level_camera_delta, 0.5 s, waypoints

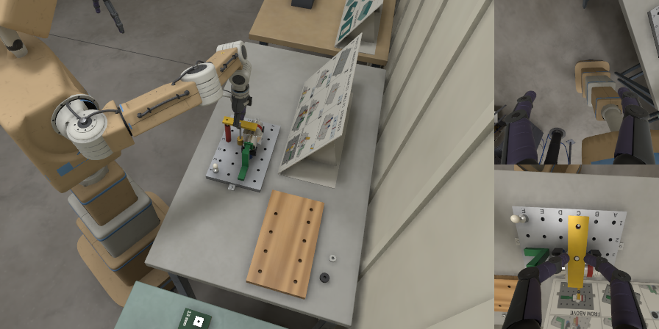R -21 1055 870, -1 100 -1, 28 2 96, 22, tips 0 -19 145, 0 19 146. L -472 810 1123, 0 100 0, 69 0 -72, 126, tips 0 75 146, 0 -74 147. Base. Camera 1207, 0 84 55, 100 0 0

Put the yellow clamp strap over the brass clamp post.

R500515501500500500485t500521491i500470486 L500500500500500500500 B500500500
